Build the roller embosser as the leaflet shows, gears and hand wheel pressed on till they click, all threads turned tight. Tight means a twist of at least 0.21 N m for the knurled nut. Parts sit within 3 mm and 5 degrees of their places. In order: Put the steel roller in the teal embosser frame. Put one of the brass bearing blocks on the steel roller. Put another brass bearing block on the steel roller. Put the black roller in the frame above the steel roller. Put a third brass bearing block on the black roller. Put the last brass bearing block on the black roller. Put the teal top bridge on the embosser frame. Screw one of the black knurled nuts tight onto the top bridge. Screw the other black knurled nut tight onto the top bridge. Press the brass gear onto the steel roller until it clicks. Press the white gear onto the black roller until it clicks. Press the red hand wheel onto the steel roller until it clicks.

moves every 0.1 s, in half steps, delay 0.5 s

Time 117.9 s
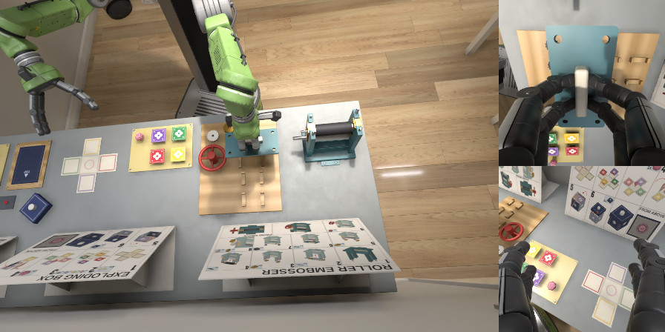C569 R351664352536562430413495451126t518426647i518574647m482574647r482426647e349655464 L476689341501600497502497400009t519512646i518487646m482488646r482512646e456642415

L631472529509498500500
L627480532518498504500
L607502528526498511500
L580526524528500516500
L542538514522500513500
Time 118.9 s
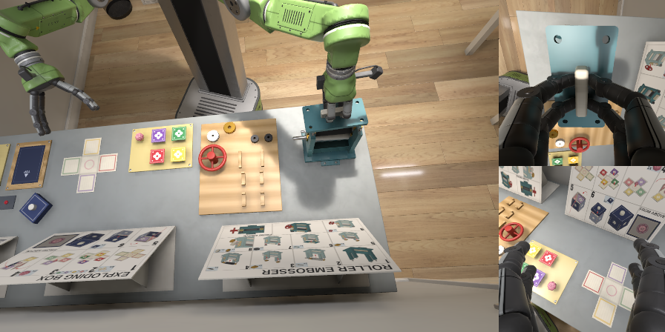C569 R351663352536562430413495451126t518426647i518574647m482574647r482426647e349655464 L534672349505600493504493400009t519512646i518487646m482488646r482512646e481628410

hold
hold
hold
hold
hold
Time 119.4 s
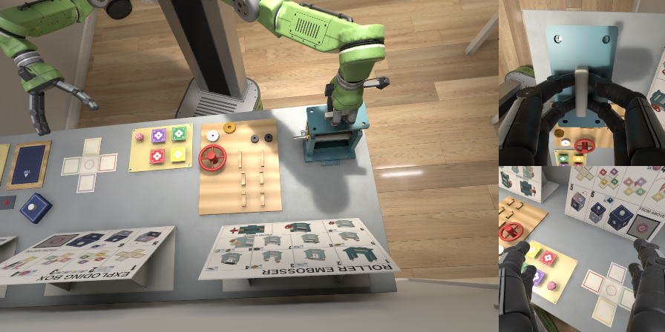C569 R351664352536562430413495451126t518426647i518574647m482574647r482426647e349655464 L536677350500600500504500400009t519512646i518487646m482488646r482512646e485627407

hold
L497496505
hold
hold
hold
L498498504
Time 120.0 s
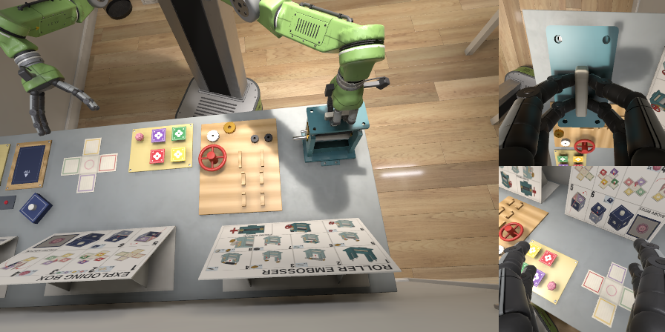C569 R351664352536562430413495451126t518426647i518574647m482574647r482426647e349655464 L536677350500600500504500400009t518512646i518487646m482487646r482512646e485627407

L498502504
L499506502502502501500
L501508503
L501508503
L498506504
L498506504
L498506504
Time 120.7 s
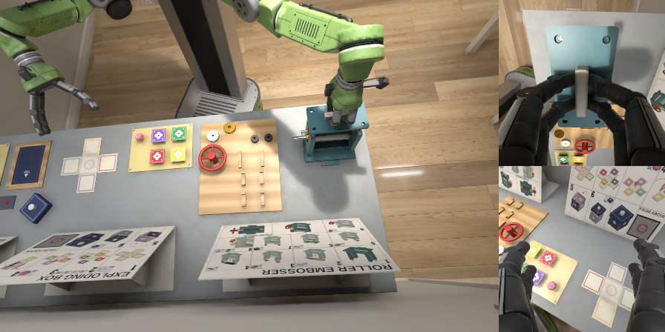C569 R351664352536562430413495451126t518426647i518574647m482574647r482426647e349655464 L536678350500600500504500400009t518512646i518487646m482487646r482512646e484628407

L498506504
L498508504
L498508504
L499506502
L499506502
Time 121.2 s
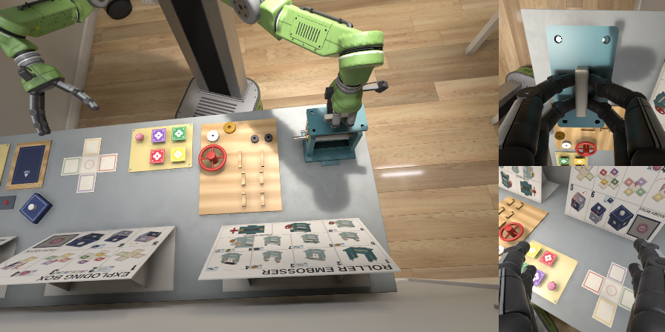C569 R351663352535562430413495451126t518426647i518574647m482574647r482426647e349655464 L536681350500600501503501400009t518512646i518487646m482487646r482512646e485629406

L498506504
L498508504
L498508504
L498504504
L498500504
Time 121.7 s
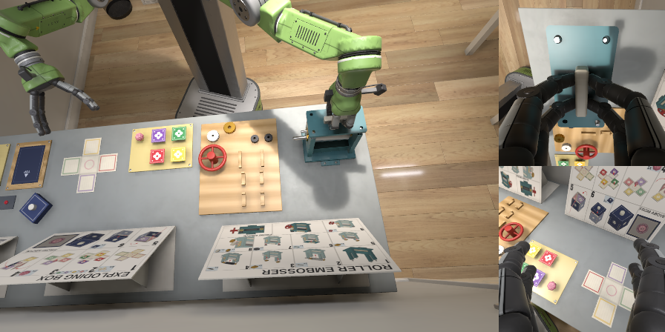C569 R351664352536562430413495451126t518426647i518574647m482574647r482426647e349655464 L536684350500600501503501400009t518512646i518487646m482487646r482512646e485630407

hold
hold
Lt500483492i500525487m500526486r500474487
Lt500499500i500501500m500501500r500499500
L498498504t500501500i500499500m500499500r500501500
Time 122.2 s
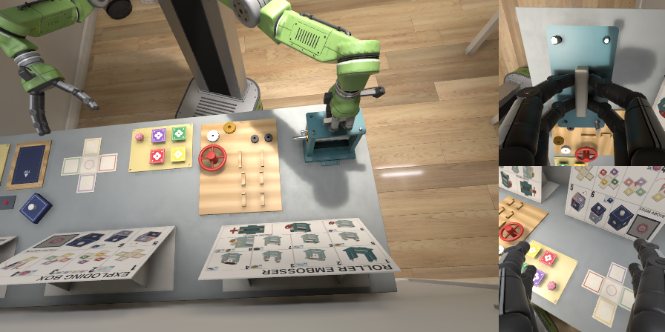C569 R351663352536562430413495451126t518426647i518574647m482574647r482426647e349655464 L536686350500600501503501400009t518512646i518487646m482487646r482512646e485632407

Lt500501500i500499500m500499500r500501500
Lt500501499i500499499m500499499r500501499
Lt500502499i500498499m500498499r500501499
Lt500507500i500493500m500493500r500507500
Lt500508500r500508500
L499496502t500505501i500496501r500506501
Lr500502500
L499494502t500503500i500496500m500496500r500503500
L499478502t500504500i500495500m500495500r500504500
L496456503499498502500t500504500r500504500
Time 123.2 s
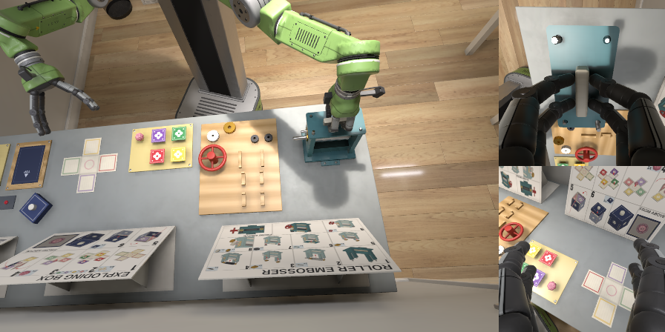C569 R351664352536562430413495451126t518426647i518574647m482574647r482426647e349655464 L536686350500600501503501400017t518516646i518483645m482484646r482516646e485632407

L490432502497492501500
L479426503494482499500
L461452503488466501500
L444486506484452501500
L436506504483444503500
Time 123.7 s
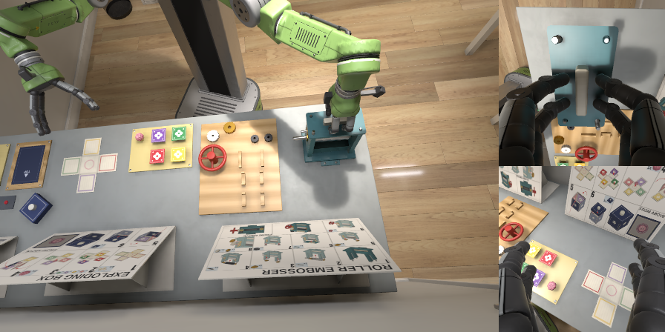C569 R351663352536562430413495451126t518426647i518574647m482574647r482426647e349655464 L536686350500600501503501400031t518524646i518476646m482476647r482524647e485631407

L434510503481442502500
L434512503481442502500
L436512504483442503500
L436512504483444503500
L434512503483444503500
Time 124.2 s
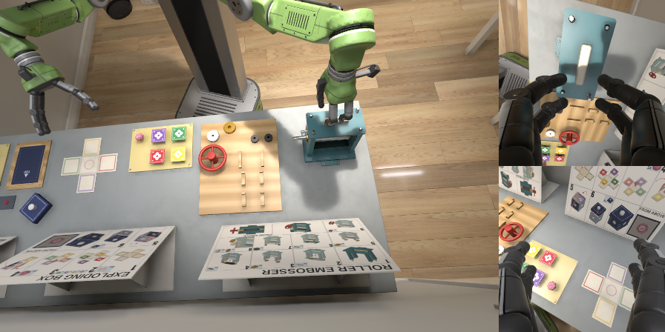C569 R351664352535562430413495451126t518426647i518574647m482574647r482426647e349655464 L529672350501600493526493404038t518527646i518473646m482473647r482527647e480630411

L435512506486442502500
L436514508489440504500
L438516512496442509500
L442518514502442514500
L445520517506442514500
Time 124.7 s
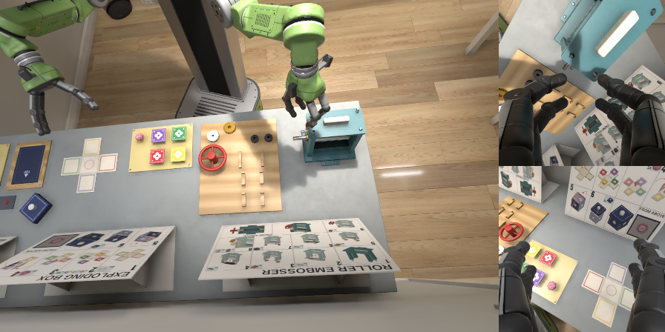C569 R351663352535562430413495451126t518426647i518574647m482574647r482426647e349655464 L514675350507598479566480428038t518527646i518473646m482473647r482527647e466645421

L446522520510442516500
L447522521509442518500
L447520521509442518500
L446520520510444516500e489490504
L447524521508444515500
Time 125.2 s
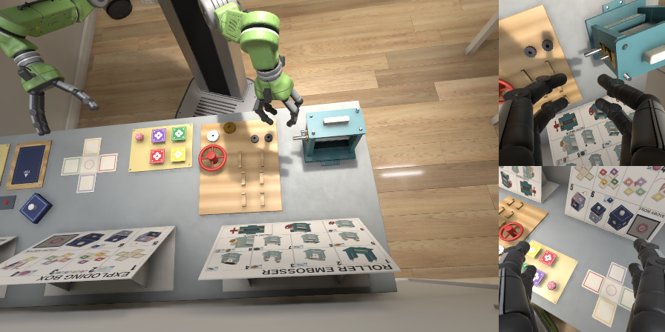C569 R351663352536562430413495451126t518426647i518574647m482574647r482426647e349655464 L497679352515596477595479478038t518527646i518473646m482473647r482527647e457653428

L449544522501446516500e488514521
Re499504497 L452570521496450513500e485542535
L468582515488466507500
L484586510481482502500
L493570505480494499500
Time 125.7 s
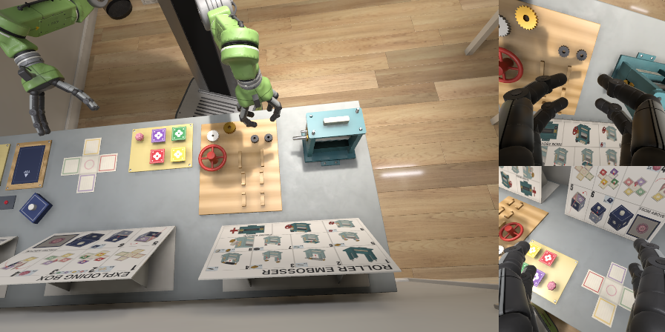C569 R351664352536562430413495451126t518426647i518574647m482574647r482426647e349655464 L484685356511599491597492523038t518527646i518473646m482473647r482527647e454654429

L497550505486498497500
L499524502
hold
hold
L501498503498500499500
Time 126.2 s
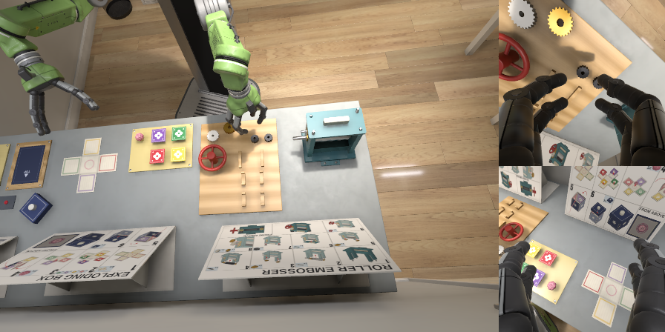C569 R351663352536562430413495451126t518426647i518574647m482574647r482426647e349655464 L473703360504599488580504560038t518527646i518473646m482473647r482527647e450664438

hold
hold
hold
hold
L501500503
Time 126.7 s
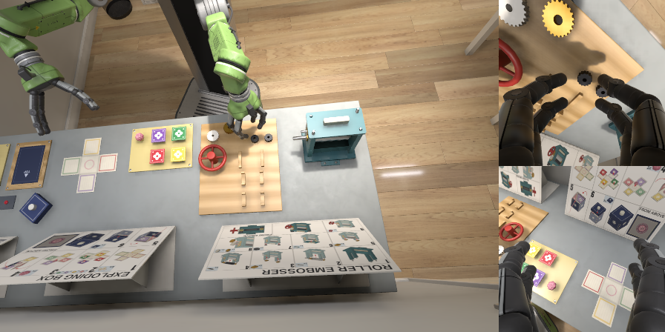C569 R351663352536562430413495451126t518426647i518574647m482574647r482426647e349655464 L472709360506598482580506560038t518527646i518473646m482473647r482527647e448668443

L502502501
hold
hold
hold
L499506502505502503500
L499516502513502504500
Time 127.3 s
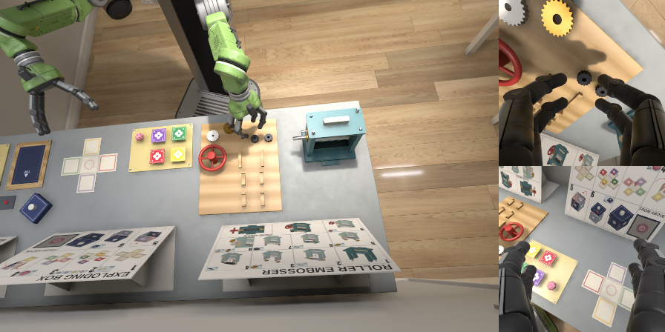C569 R351663352536562430413495451126t518426647i518574647m482574647r482426647e349655464 L472710360506598482580506560038t518527647i518473646m482473647r482527647e448668443

L499528502520500505500
L499536502523500507500
L500540500519500507500
L501542503513500504500
L500536504
L499526502
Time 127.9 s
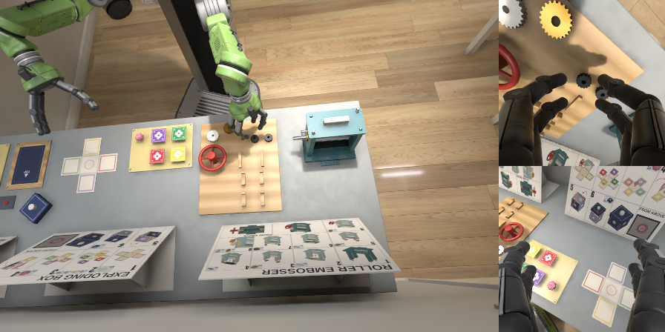C569 R351663352536562430413495451126t518426647i518574647m482574647r482426647e349655464 L472711360505599484580506560038t518527646i518473646m482473647r482527647e449668441

L499512502
hold
hold
hold
Lm500509502r500491502
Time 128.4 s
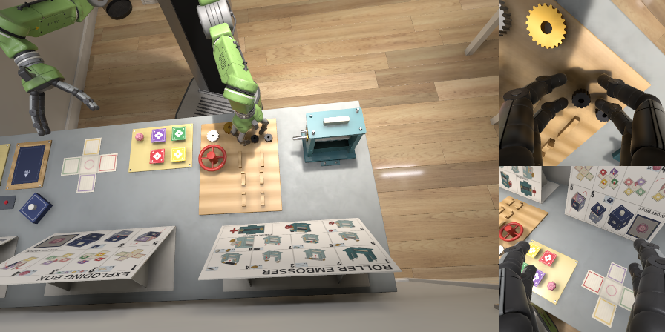C569 R351664352536562430413495451126t518426647i518574647m482574647r482426647e349655464 L472722361500600501580500560038t518527646i518473646m482473647r482527647e451668434

Lm500512500r500488500
Lm500513499r500487499
Lm500515496r500485496
Lm500516495r500484495
hold
hold
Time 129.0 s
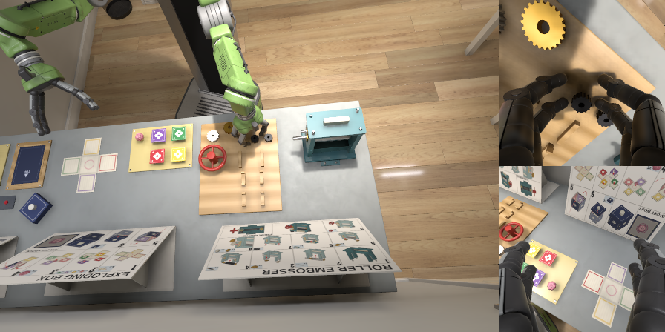C569 R351663352536562430413495451126t518426647i518574647m482574647r482426647e349655464 L472724361500600500580500560038t518527646i518473646m482473647r482527647e451669434

hold
hold
L499480502
L499458502
L499432502
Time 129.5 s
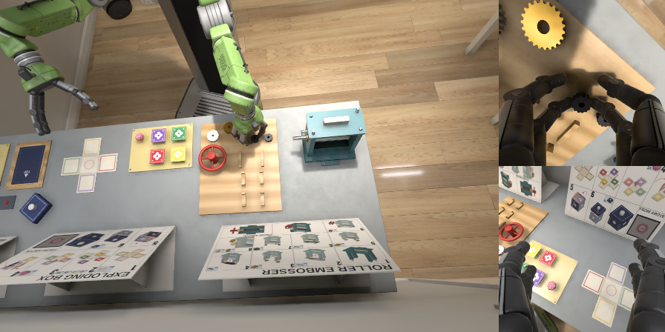C569 R351663352536562430413495451126t518426647i518574647m482574647r482426647e349655464 L472724361500600500580500560038t518527647i518473646m482481648r482519648e451669434

L499412502
L500392500
L505380498500500500500
L525382495493500496500
L551392492487498491500
Re500502500 L582416487478498487500e512450504
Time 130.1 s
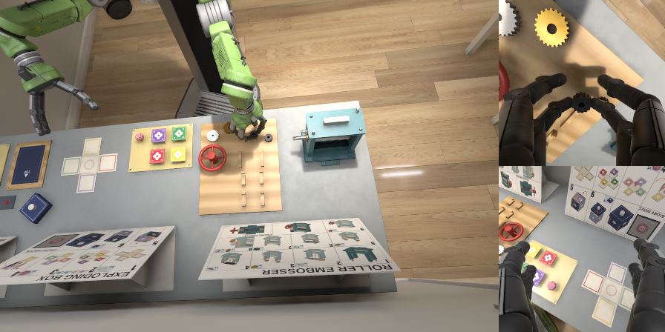C569 R351663352536562430413495451126t518426647i518574647m482574647r482426647e349655464 L472714361500600500580500560038t518527647i518473646m482481648r482519648e451667434

L604438484471496481500e514470507
Re499502497 L615454483469496480500e520500501
L618460487473496482500
L622462491482496487500
L627468500
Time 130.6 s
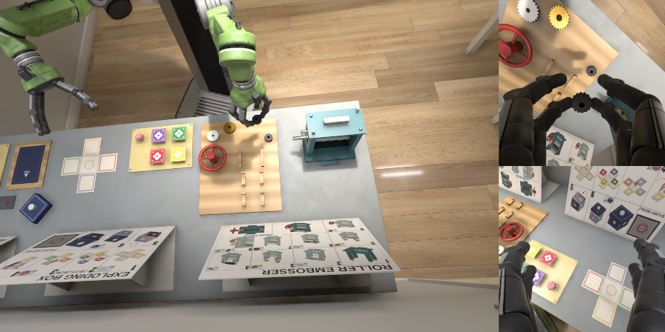C569 R351664352536562430413495451126t518426647i518574647m482574647r482426647e349655464 L477688359503600494580501561038t518527647i518473646m482481648r482519648e453655431

L628476512504496500500
L627480518513494504500
L625480522519494507500
L621484522522496511500
L600502518522498513500
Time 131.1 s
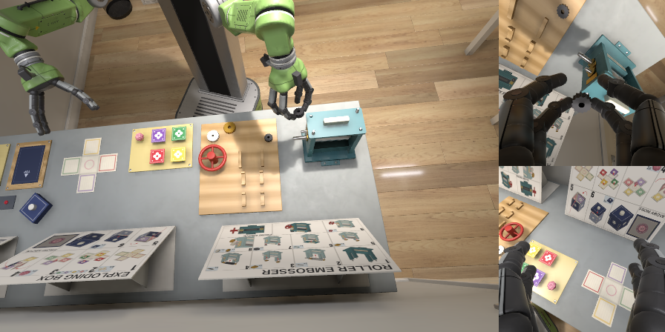C569 R351663352536562430413495451126t518426647i518574647m482574647r482426647e349655464 L510674355517595473578504563038t518527647i518473646m482481648r482519648e459652429

L573522514523498516500
L538530508519498516500
L513528504512500512500
L500518504506500505500
hold
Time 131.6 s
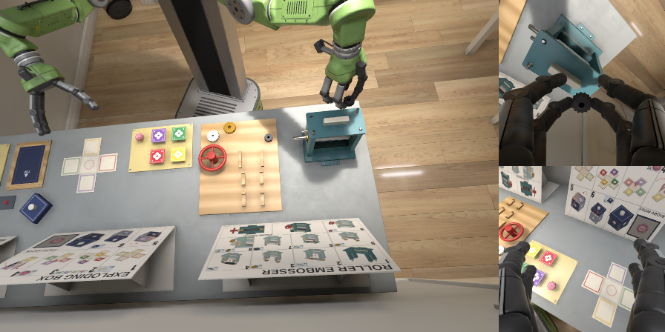C569 R351663352536562430413495451126t518426647i518574647m482574647r482426647e349655464 L542670359510599487576501566038t518527647i518473646m482481648r482519648e480639417

hold
hold
hold
hold
L499500502
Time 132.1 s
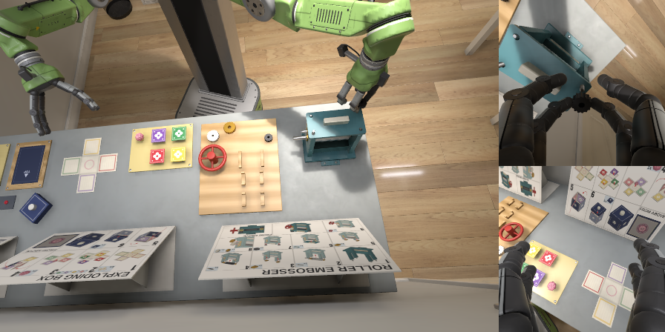C569 R351664352536562430413495451126t518426647i518574647m482574647r482426647e349655464 L549677361499600500575501566038t518527647i518473646m482481648r482519648e492631410

L499504502
L498508504
L498510504
L498512504
L498512504
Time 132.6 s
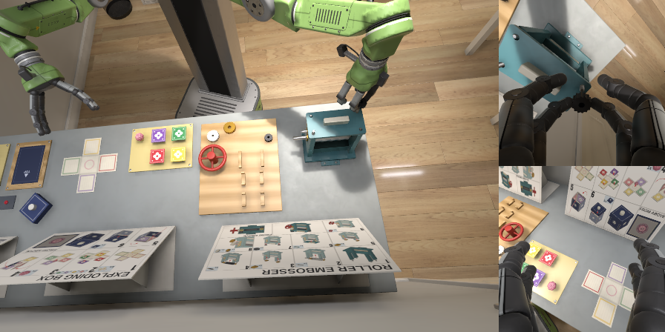C569 R351663352536562430413495451126t518426647i518574647m482574647r482426647e349655464 L549677361500600500575500566038t518527647i518473646m482481648r482519648e492631410

L498510504
L500508504
L499508502501500498500
L499510502
L498510504
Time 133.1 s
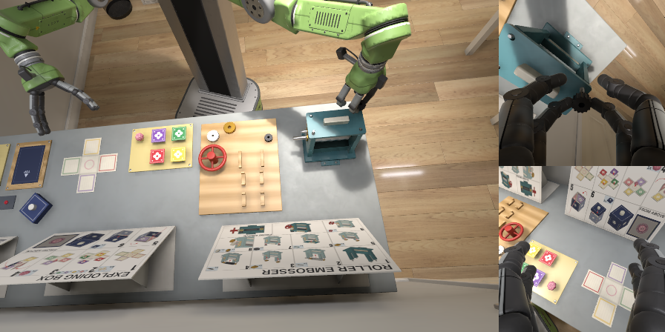C569 R351663352536562430413495451126t518426647i518574647m482574647r482426647e349655464 L549680361500600500575500566038t518527647i518473646m482481648r482519648e492632410

L498510504
L498514504
L499510502
L499506502
L499502502
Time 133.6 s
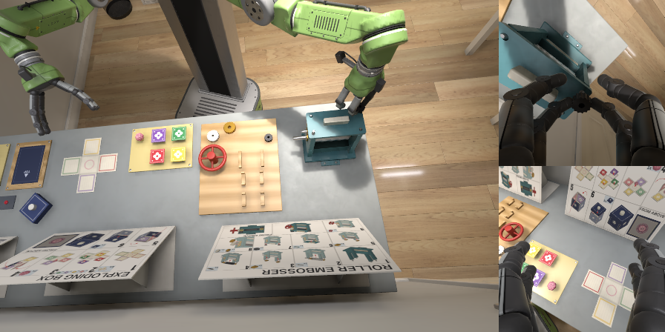C569 R351663352536562430413495451126t518426647i518574647m482574647r482426647e349655464 L549682361501600500575500566038t518527647i518473646m482481648r482519648e491634410

hold
hold
L506502505500546500500
L513502509502592501500
Re500502500 L516502508502616501500e509468500
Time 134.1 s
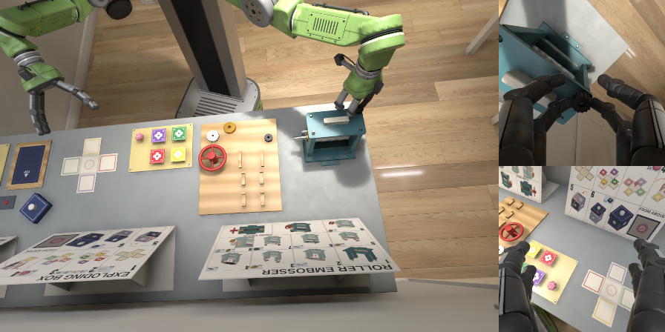C569 R351663352536562430413495451126t518426647i518574647m482574647r482426647e349655464 L549685361500600500575500566038t518527647i518473646m482481648r482519648e491636411

L518502504500618500500
L518502500500618500500
L517502497500618500500
L514502494500618500500e512484493
L512500490500618500500e511494492
Re501494503 L511500487501618498500e510498489
